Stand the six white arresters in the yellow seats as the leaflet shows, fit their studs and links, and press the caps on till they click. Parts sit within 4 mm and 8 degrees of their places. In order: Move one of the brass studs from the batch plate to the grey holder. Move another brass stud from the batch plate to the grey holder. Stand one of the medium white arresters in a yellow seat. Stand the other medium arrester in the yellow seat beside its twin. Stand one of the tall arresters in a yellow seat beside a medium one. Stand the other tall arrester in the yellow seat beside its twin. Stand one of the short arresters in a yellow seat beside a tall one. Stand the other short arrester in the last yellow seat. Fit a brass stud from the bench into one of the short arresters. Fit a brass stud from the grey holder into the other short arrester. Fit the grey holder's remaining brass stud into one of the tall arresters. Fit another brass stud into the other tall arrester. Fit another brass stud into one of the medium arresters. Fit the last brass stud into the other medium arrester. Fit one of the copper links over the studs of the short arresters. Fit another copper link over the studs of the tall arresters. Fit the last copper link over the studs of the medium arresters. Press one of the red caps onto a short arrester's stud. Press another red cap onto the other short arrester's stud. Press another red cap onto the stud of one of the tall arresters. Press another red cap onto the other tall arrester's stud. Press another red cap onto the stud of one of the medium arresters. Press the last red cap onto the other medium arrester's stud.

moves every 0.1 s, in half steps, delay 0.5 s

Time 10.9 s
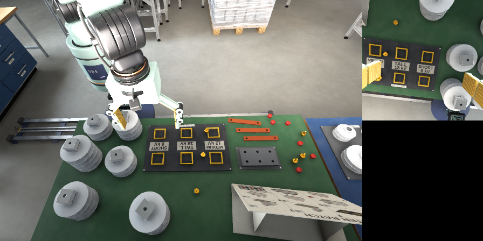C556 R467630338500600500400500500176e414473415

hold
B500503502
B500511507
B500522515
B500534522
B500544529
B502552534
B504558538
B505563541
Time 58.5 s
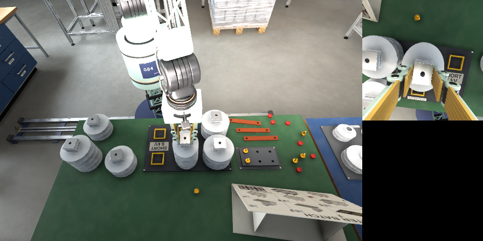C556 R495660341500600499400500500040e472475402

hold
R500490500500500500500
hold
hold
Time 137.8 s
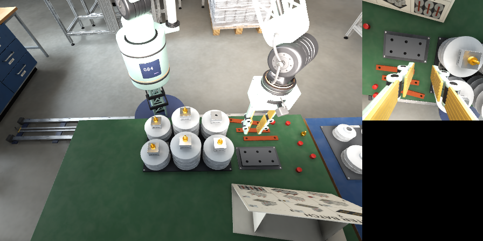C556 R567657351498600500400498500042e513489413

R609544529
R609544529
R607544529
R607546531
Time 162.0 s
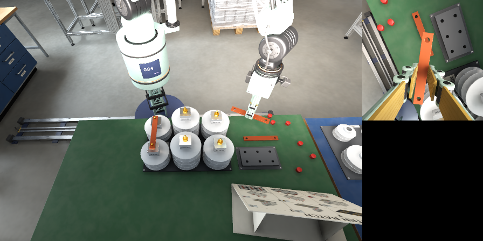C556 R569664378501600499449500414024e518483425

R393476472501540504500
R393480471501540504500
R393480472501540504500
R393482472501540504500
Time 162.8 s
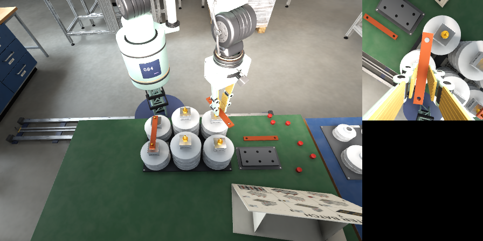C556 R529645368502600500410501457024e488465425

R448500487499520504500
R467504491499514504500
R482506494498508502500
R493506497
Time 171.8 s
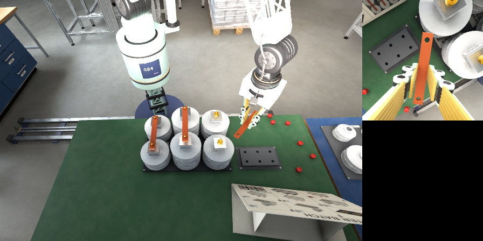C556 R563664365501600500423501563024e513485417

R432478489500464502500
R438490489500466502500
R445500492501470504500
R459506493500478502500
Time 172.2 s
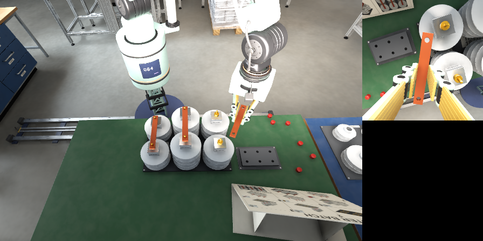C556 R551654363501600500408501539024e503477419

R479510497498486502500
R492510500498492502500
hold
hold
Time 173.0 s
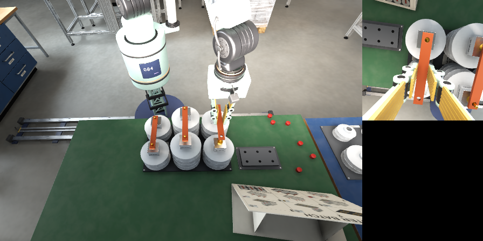C556 R532651360500600500400500500024e491472418

R500526502
R500520502
R500518500
R500514500
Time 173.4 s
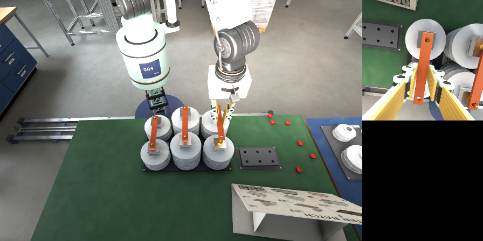C556 R532652360500600500400500500024e492472417

R500510500
R500506500
hold
hold
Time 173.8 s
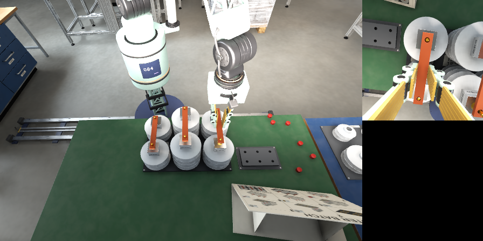C556 R532658360500600500400500500024e494476414

R500498500
hold
hold
hold
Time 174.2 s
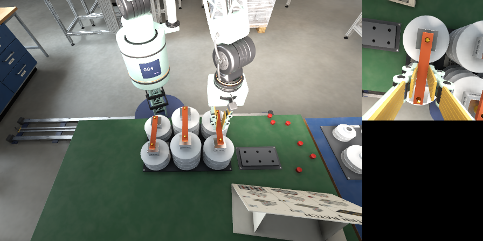C556 R532661360500600500400500500024e495477413

R500500500500500500518
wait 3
R500498500
R504476501
R509450504
R536446516
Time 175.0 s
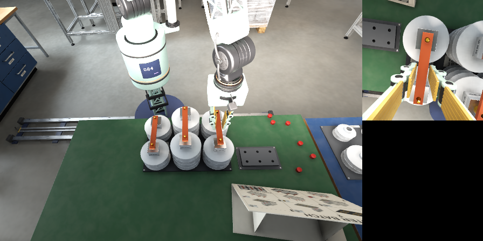C556 R532661360500600500400500500037e495477413

R570466529
R595500538
R599526541
R597544540
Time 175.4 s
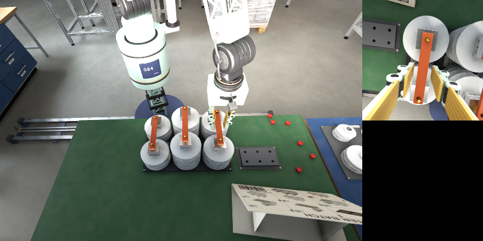C556 R532659360500600500400500500042e495476414

R595552540
R593556539
R593558539
R593558539
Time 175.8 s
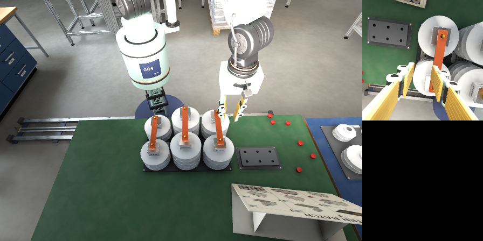C556 R544652365500600499400500500042e499473421

R591558539
R590560537
R592560537
R593560539
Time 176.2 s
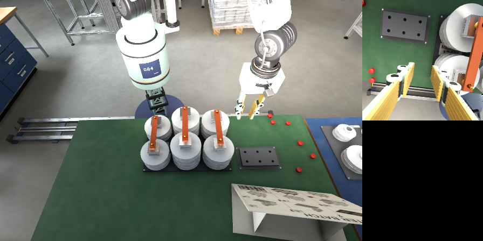C556 R564661373498600500400498500042e515482423

R591560539
R586558538
R582558535
R570552529
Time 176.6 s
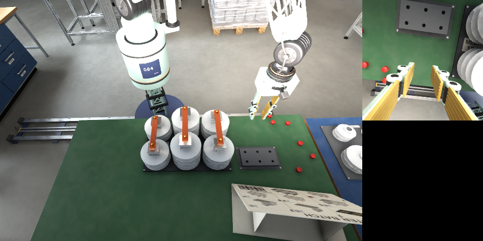C556 R583673381498600500400498500042e530494425

R556546522
R536534515
R518524508
R507514503
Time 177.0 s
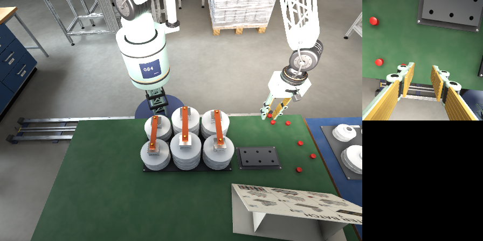C556 R601685388498600500400498500042e544506428

hold
hold
hold
R500524500
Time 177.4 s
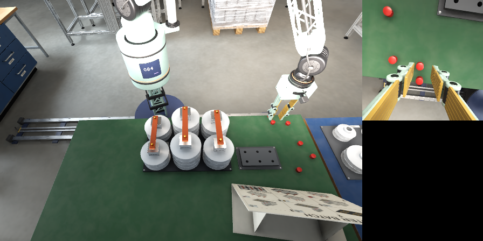C556 R613694393498600500400498500042e553516431

R500546500
R502552500
R500536500
R500518500
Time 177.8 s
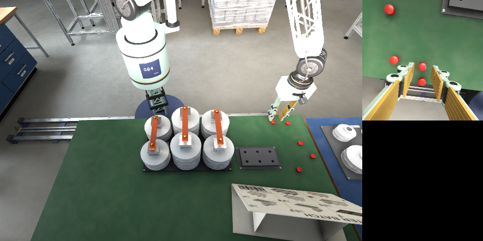C556 R614696394500600500400500500042e554517431

hold
hold
hold
R500500500500500500460
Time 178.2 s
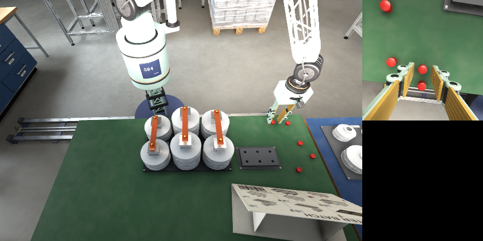C556 R614703394499600500400499500042e556523429

R500500500500500500460
R500500500500500500460
R500500500500500500466
hold
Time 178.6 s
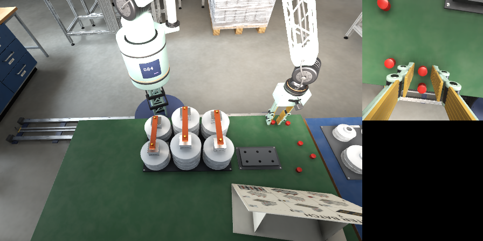C556 R614706394500600500400500500042e557524429

hold
R500496500
R496470499
R489440496
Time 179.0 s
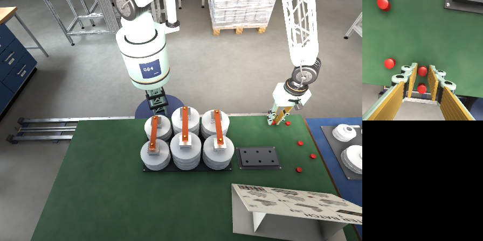C556 R614706394500600500400500500022e557524429

R471416490
R451412484
R431420476
R418428471
R409442469
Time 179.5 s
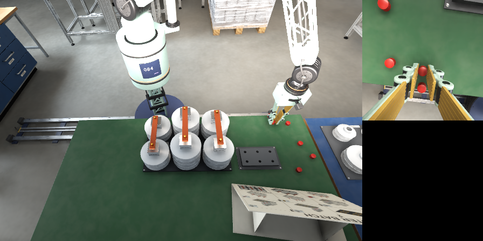C556 R614704394500600500400500500021e556523429

R405448468
R402452466
R402452466
R402452466
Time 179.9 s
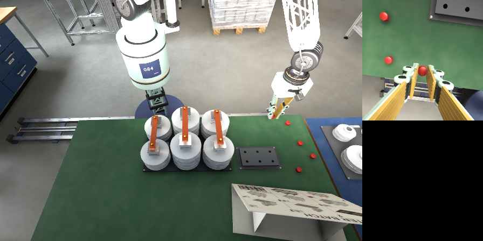C556 R605686391501600499400501500021e545507430

R400452467
R402452466
R402452466
R402454466
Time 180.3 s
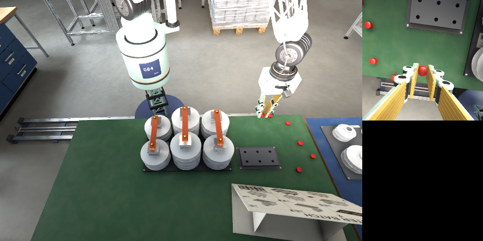C556 R586675384502600499400502500021e531493426

R400456467
R400458465
R398460465
R398466465
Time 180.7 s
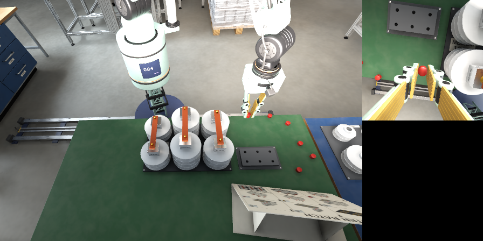C556 R566665377502600499400502500021e516482424

R396470466
R394474464
R392478465
R393482462
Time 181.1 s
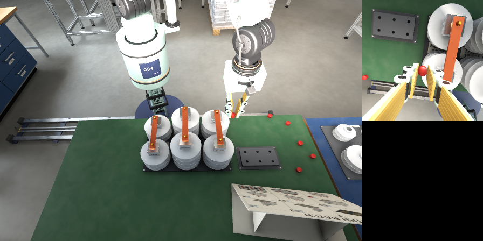C556 R545655370502600500400502500021e501473422

R393484462
R391490463
R391494463
R391498463
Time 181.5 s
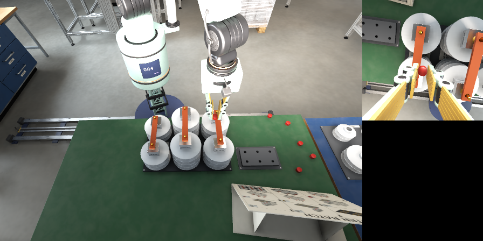C556 R524648363502600500400502500021e486467420

R393500462
R396502464
R400504465
R409506469
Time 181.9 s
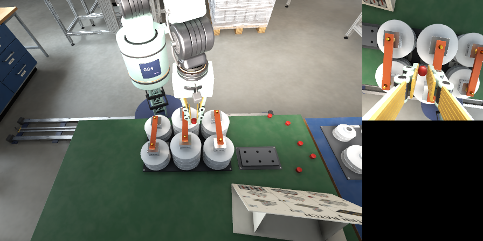C556 R502645356502600500400502500021e472464418

R422508472
R438510477
R453512482
R471512490
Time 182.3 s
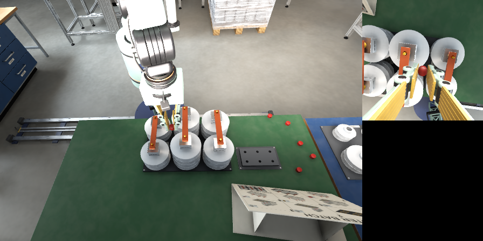C556 R480644348502600500400502500021e459464413

R485512495
hold
R498502498
hold
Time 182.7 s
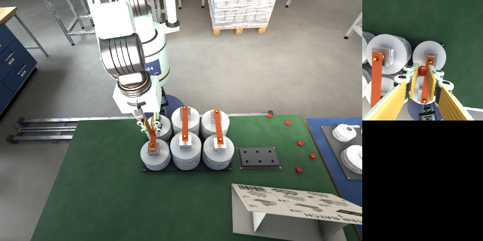C556 R464646343501600500400501500021e450465409

hold
R500524500
R500548500
R500558498
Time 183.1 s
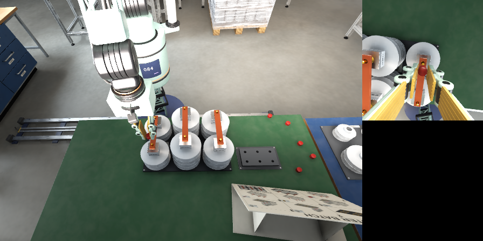C556 R459648341500600500400500500021e448466407

R500548500
R500540500
R500540500
R500542500
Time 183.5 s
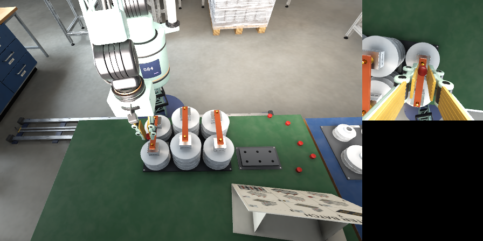C556 R459649341500600500400500500021e448467406

R500540500
R500526500
hold
R500508500
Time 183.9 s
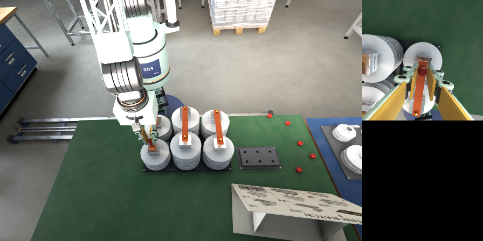C556 R459660341500600500400500500021e450473399

R500502500
hold
hold
R500500500500500500521
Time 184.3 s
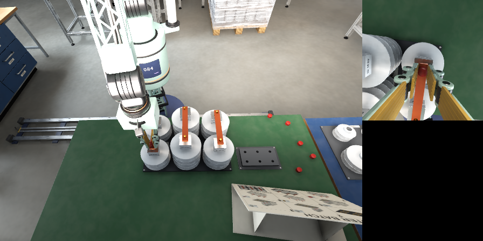C556 R459666341500600500400500500021e450477395

hold
hold
hold
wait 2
R502484502
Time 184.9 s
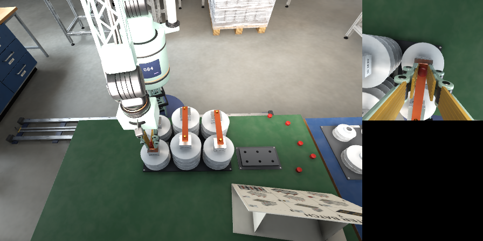C556 R459666341500600500400500500021e450477395

R507454505
R527430512
R557424524
R585436534
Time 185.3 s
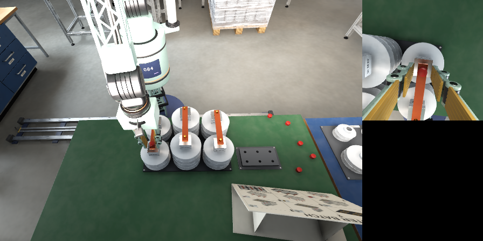C556 R459666341500600500400500500042e450477395

R599450541
R604466542
R606480544
R610488545
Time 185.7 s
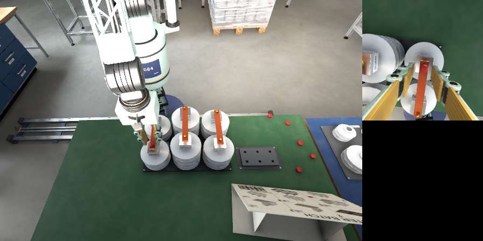C556 R462658342500600499400500500042e451471401

R610498545
R610504545
R611508547
R613512547
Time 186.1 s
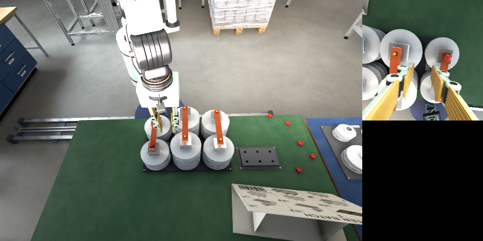C556 R481647350499600499400499500042e461464413

R611514547
R611516547
R610518545
R610526543
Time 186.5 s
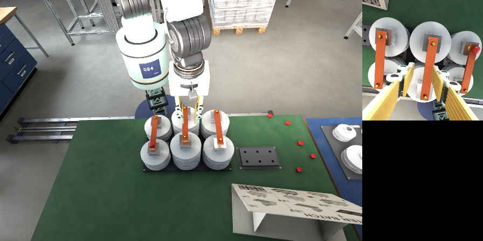C556 R503645359498600499400498500042e474463420

R608534544
R606540544
R604546544
R601550541
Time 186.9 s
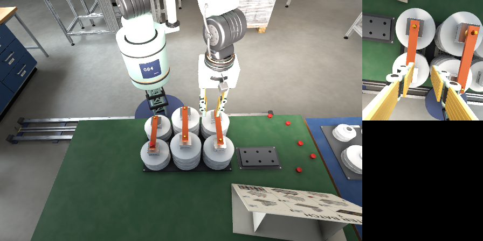C556 R526648369498600499400498500042e489466424

R599556539
R597560540
R597562540
R597562540
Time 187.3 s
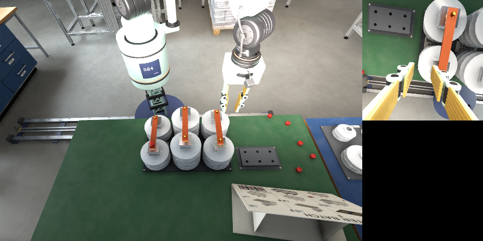C556 R548654378498600499400498500042e504472427

R597562540
R597564542
R597564540
R595562538
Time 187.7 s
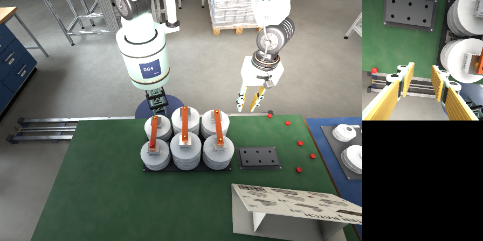C556 R568665386498600500400498500042e520482429

R591562539
R580558536
R565554526
R545542519
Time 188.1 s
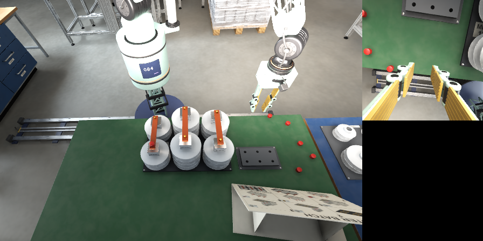C556 R588677394498600500400498500042e536494432

R527530510
R511518506
R504508501
R502502502
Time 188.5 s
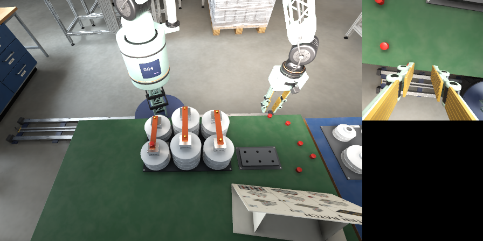C556 R606690402498600500400498500042e550508436

hold
hold
R500524500
R500546500
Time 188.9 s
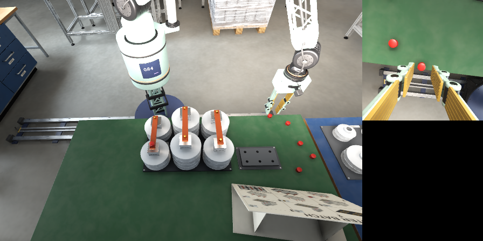C556 R613696405499600500400499500042e555514437

R500552500
R502536500
R502516500
R500508500
